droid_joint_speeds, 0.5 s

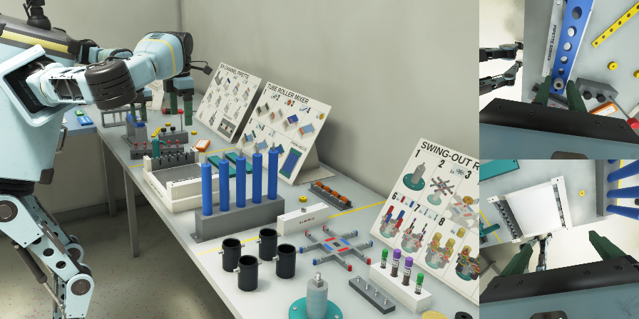R joints 133 72 -101 117 -78 98 -135, 396 -366 1093, 0 0 -100, 0 -100 0, 110. L joints 98 49 -91 117 80 -85 -21, 419 212 921, 0 1 -100, 100 2 0, 30. Torso joints 466. Base. Camera -63 -1651 1508, 42 82 -38, 89 -45 0

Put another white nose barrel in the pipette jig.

[0.00, 0.00, 0.00, 0.00, 0.00, 0.00, 0.00, 0.00, 0.08, 0.14, 0.09, 0.07, 0.12, -0.10, 0.11, 0.73, 0.000, 0.000, 0.000, 0.000]
